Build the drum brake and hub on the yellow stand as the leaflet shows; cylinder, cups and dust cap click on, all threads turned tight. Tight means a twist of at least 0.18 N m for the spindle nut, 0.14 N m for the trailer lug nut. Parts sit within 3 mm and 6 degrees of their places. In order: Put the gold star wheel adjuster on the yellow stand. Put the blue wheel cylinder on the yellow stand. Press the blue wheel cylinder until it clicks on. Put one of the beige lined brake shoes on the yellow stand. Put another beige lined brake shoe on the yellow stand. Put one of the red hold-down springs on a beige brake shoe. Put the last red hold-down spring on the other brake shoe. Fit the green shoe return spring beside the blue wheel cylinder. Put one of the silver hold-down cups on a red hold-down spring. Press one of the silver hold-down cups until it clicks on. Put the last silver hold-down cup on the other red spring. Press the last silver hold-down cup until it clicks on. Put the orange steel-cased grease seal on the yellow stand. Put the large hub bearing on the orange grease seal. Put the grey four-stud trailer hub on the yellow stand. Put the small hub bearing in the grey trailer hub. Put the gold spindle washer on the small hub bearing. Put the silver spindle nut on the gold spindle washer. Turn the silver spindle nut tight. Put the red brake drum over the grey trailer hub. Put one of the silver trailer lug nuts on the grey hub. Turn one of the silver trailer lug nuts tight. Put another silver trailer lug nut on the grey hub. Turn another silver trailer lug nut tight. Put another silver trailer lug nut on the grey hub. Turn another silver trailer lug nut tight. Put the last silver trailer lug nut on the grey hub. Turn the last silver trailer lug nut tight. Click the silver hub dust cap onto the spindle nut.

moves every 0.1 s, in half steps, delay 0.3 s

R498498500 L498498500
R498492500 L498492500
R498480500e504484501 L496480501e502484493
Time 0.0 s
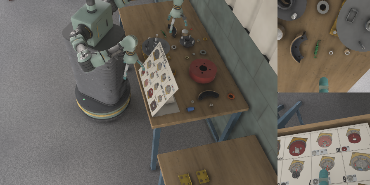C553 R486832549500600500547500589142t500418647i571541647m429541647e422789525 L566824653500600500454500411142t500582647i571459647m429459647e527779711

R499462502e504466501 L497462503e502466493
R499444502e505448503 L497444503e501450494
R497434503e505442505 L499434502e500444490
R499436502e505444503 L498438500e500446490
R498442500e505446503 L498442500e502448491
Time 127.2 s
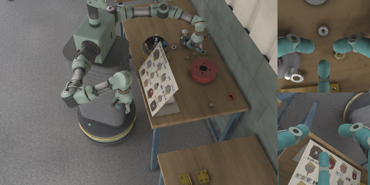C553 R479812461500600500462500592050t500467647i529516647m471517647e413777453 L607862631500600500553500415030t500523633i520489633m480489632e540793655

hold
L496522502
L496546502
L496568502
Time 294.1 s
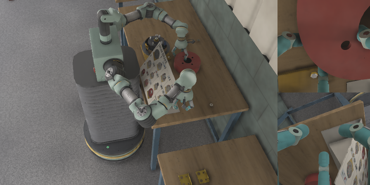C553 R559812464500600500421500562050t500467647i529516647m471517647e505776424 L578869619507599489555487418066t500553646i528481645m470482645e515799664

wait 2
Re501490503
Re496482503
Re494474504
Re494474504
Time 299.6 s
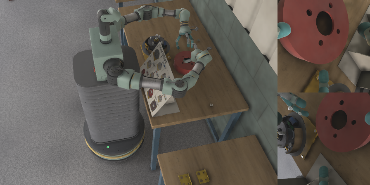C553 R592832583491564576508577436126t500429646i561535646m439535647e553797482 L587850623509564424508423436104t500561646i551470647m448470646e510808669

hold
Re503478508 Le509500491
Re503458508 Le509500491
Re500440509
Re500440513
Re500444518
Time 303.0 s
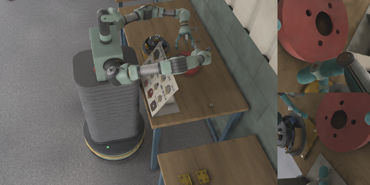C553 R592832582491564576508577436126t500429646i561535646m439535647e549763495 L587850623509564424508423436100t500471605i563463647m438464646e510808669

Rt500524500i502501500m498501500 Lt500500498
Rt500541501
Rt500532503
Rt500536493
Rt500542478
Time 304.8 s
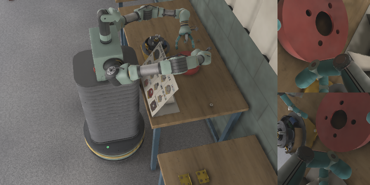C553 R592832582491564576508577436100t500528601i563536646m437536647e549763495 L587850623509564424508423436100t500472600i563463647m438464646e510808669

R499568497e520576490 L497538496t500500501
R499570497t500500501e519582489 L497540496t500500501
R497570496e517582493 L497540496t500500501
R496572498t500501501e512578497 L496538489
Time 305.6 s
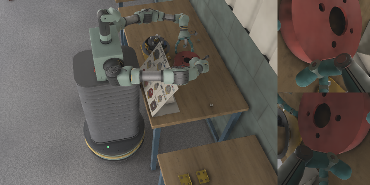C553 R592854582490564576508577436100t500529602i563536646m437536647e554784491 L587862622509564424508423436100t500472602i563463647m438464646e511815666

R492532545t500499498 L501500456
R488514557 L500496458i498501500m501502501
R491504551 L499496462498500499500i494505501m507506503
R492498536i497497502m504497501 L500496469t500500501i489510503m513511506
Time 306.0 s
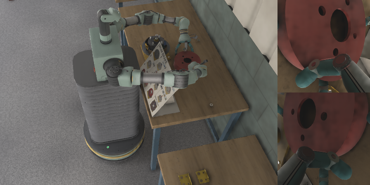C553 R591863585490564576508577436100t500528602i563536646m437536647e555791493 L588865617509565424508424436104t500472601i565462646m434461645e511816665

R493496523t500500501i490492504m511491504 Lt500502498i486514504m516513506
Ri485488505m515488505 Lt500505498
L499496475t500503497
Rt500499498m516487506
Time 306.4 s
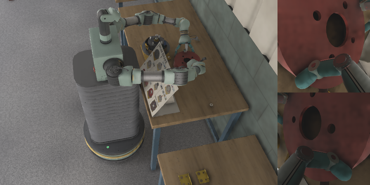C553 R591865591491566575508576435114t500528600i571542644m428544643e555792500 L588865615510566425509425435112t500472600i569457643m429457644e512817664

Rt500497494i485489505
R490494515 L498494472
R490494522 L499494466
R489494528 L499494462
R489494532 L501494456
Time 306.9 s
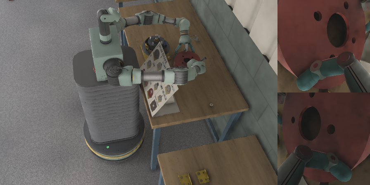C553 R591865591491566575508575434112t500527598i570541644m428543643e555792500 L588865615510566426509425434110t500475597i569458643m429458644e512816664

R487496536 L501496452
R486496538 L500496449
R486496538 L499496451
Rt500502504 Lt500498503
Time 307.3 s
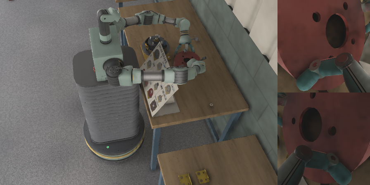C553 R591865592491567574508574434114t500525595i570544643m427546642e555791502 L588865614510567426509426434113t500475597i570456642m427455642e512816664

Rt500503505
Rt500502505 Lt500498504
Rt500502504 Lt500498503
hold
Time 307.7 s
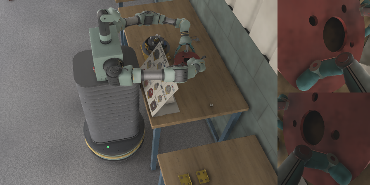C553 R591865594491567573508574433119t500526596i573547642m424549640e555791503 L589865612510568427509426433119t500474597i573454641m424452641e513816663

R487496527 Lt500499502
R486496533 L499496457
R485496540 L499496451
R484496543t500499501 L500496445
R483498545t500498499 L500496440
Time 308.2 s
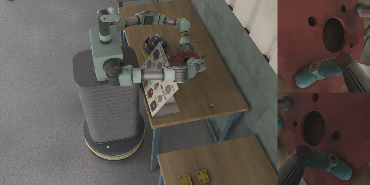C553 R591865594491568573509574433122t500529602i573547642m423550639e555791504 L589865612510568427509426433121t500472602i573453640m424451640e513816663

R482496542t500498497 Lt500504496
Rt500500498 Lt500507501
Rt500501500 Lt500504497
R483496534t500501503 Lt500499500
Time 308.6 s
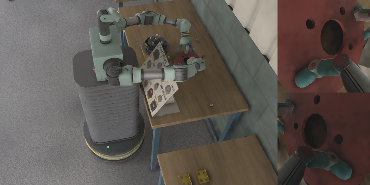C553 R591865596491568573509573432127t500527601i576549640m419554636e555791506 L589865610510568428510427432127t500471602i576451639m420448638e513816663

Lt500496502
hold
R483494534 L497494452
R484490539t500500502 L498490450
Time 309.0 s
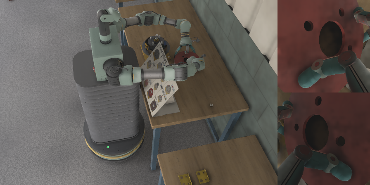C553 R591865596491568573509573432130t500528601i577550639m419554636e555791506 L589865610510568428510427432126t500475600i577450638m419447637e513816663

R483486540t500499503 L497486445
R482482542t500499507 L498482444
R482480542t500500508 L498480444
Rt500501507
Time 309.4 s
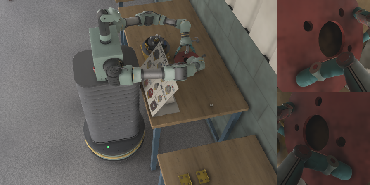C553 R591865597491568572509573432130t500529602i577551639m418555635e555791506 L589865609510569428510427432129t500472602i577449638m419447637e513816663

R482484538t500501507
hold
Rt500497501
Rt500494506
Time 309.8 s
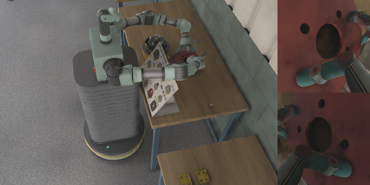C553 R591864598491569572509573432136t500531605i578554638m418560633e555790507 L589864608510569428510427432133t500472602i579446636m418443635e513816662

Rt500491511
R483480536t500494510 L496480454
R483474540t500497509 L498474450
R482468542t500500507e499506524 L497468447
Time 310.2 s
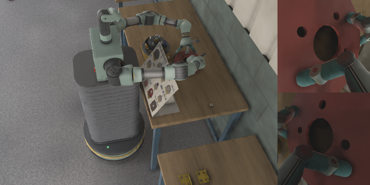C553 R591864598491568572509573432135t500528607i578554638m417560633e555790507 L590864607510568427508427432135t500472602i582450636m416441633e514816662

R482462542 L498462448
R482460538 L497456452
R481456535t500499503 L496456454
R481462535t500499504 L494462453
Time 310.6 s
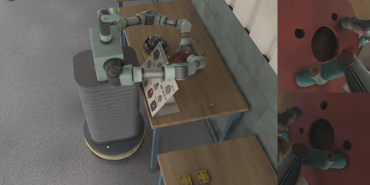C553 R591863599491568573509573432134t500525618i580555637m416561632e555788508 L590863607510568427508427433137t500472602i583448635m415440632e514815662

hold
hold
Rt500499502 Lt500499502
Rt500499503
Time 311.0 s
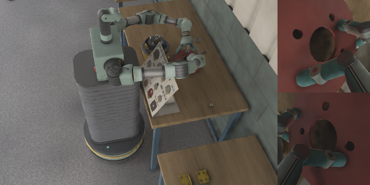C553 R591860599491568573510573433136t500525619i581555636m416562632e555787508 L590860607509568427508426433138t500472602i584448635m414440632e514814663

hold
R484468532 L497470456
R485452531 L497452456
R485430531510502503500 L497430456490498497500
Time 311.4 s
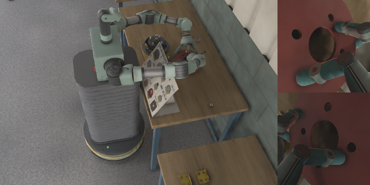C553 R591860600490568573510574433136t500524622i582552636m415562631e555787508 L590860606509568427508426433139t500471604i584449635m414440632e514813663

R485408531 L496408458490496497500
R485392531508498502500 L496392458490494497500
R483380532508496502500 L495380460490492497500
R483376532508496502500e490450522 L494376462488490497500
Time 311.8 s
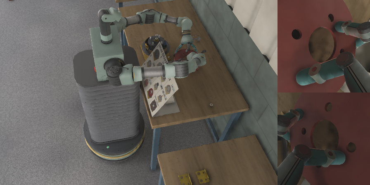C553 R591855600490567573510574434136t500525622i583552636m415562631e554782507 L590855606509567427508426433139t500471604i584449635m414440632e514810664

R483374532510494503500e487450527 L496374462488490497500
R483374532510494503500 L496374462490490497500
R483376532508494502500 L496374462491490496500
R481376531508494502500 L496376462491488496500
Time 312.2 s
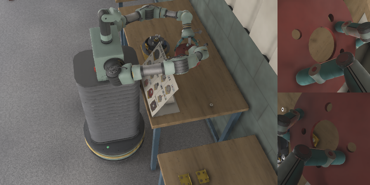C553 R591839600487568572513574434136t500525622i583552636m415562631e552772507 L589838606512567427511426434139t500471604i584449635m414440631e512802667

R479376530508494502500 L495376464491488496500
R479376530510494503500 L495374464491488496500
R479376530509494504500 L495374464491490496500
R473378533509494504500 L491378469493490497500
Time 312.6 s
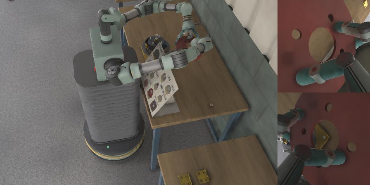C553 R591823600484568571517573434136t500525622i583552636m415562631e550765509 L589823606516566427514425435139t500471604i584449635m414440631e512795668

R462380537507492503500 L482380473493490497500
R443394548508492502500e478464545 L462392486494488495500
R422410560510492503500e475460537 L441410498492488494500
R403432568509492504500 L423430512492488494500
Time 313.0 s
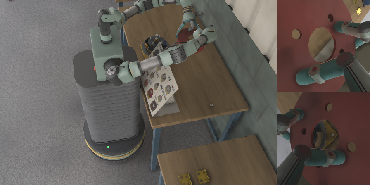C553 R591805600480568570520573435136t500525622i583552636m415562631e548759512 L589805607520566427517425436139t500471604i584449635m414440631e511786668

R393450575507494503500 L413448520491490496500
R387464577507494503500 L409462523493490497500
R388472575507494503500 L409472523494490495500
R389478573509492504500 L409480523494488495500
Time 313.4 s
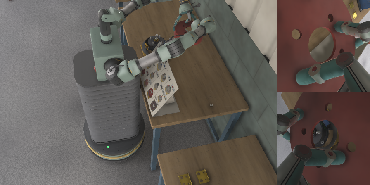C553 R584792605476568569525573436136t500525622i583552636m415562631e543751516 L581792611525566429520424438139t500471604i584449635m414440631e504780675

R387482572509492504500 L409482523494488495500
R387484572507492503500 L410484525494488495500
R387484572507494503500 L409484527495490496500
R387484572507494503500e476484546 L409486527495490496500
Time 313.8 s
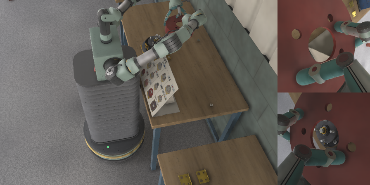C553 R569789614473569568528573438136t500525623i583552636m415562631e540746518 L566789620529565430524424439139t500471604i584449635m414440631e490781686

R387486572506494505500e474484550 L409486527494490495500
R389484569507494503500 L412486526494488495500
R393484566507494503500 L416486526494490495500
R402486559507494503500 L426488520495490496500
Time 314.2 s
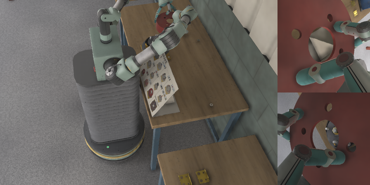C553 R553789623469568566532573440136t500525623i583552636m415562631e536742522 L550789630533565432527424441139t500471604i584449635m414440631e474784695

R417486553506496505500 L440488513495492496500
R435486542 L462488501
L482488491495496496500
R471486519
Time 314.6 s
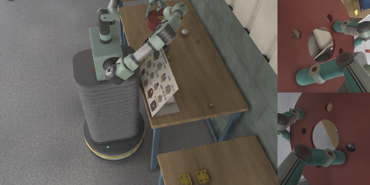C553 R537789633465569564536573442136t500525623i583552636m415562631e532739529 L534788639538564433530423443139t500471604i584449635m414440631e454787700

hold
hold
R480488515 L507490477
R480492515 L507494477
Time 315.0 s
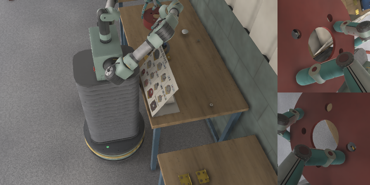C553 R533789636464568564537573442136t500524623i583552636m415562631e531738531 L529789641538564434531423444139t500471604i584449635m414440631e450787700

R481502515 L507502477
R481512515 L507514477
R480528515 L507528477
R480540515 L505542476
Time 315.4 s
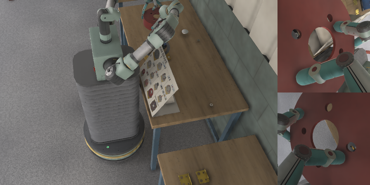C553 R533789635464568564537573442136t500525623i583552636m415562631e531739531 L530789641538564434531423444139t500471604i584449635m414440631e450787700

R480548515505502503500 L505550476
R480552515e515534519 L505554476496498494500
R479554516e515534520 L505556476
R477554516e517538519 L504556478
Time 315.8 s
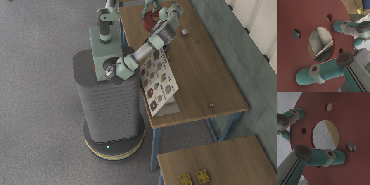C553 R534795635464568564537573442136t500525623i583552636m415562631e533741531 L530795641538564434531423444139t500471604i584449635m414440631e448789701

R477554516e519540520 L504554478
R477554516e519542520 L505554476
R479556516e517544519 L505556476
R479554516e518548522 L505556476
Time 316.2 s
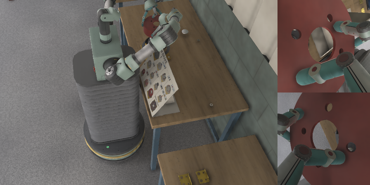C553 R534806635464569563538573442136t500525623i583552636m415562631e536746531 L530806641539564434531424443139t500471604i584449635m414440632e444792701

R479554516e516548521 L505556476
R479552516507502503500e516548521 L506554474
R479554516 L506554474496496494500
R479552516 L506552474
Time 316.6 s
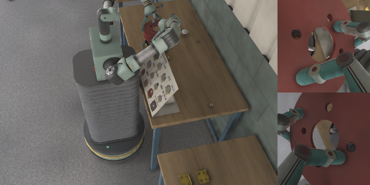C553 R533819635464569563538573442136t500525623i583552636m415562631e540753533 L530819641539564434531424443139t500471604i584449635m414440632e441795701

R478546518 L506546474
R478536518 L508536475
R478518518 L508518475
L508504475
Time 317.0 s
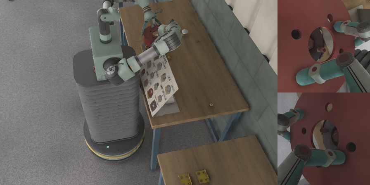C553 R533829635464569563538573443136t500525623i583552636m415562631e542759534 L530829641539565435531424443139t500471604i584449635m414440632e439796701

hold
hold
Rt500499503
Rt500498504
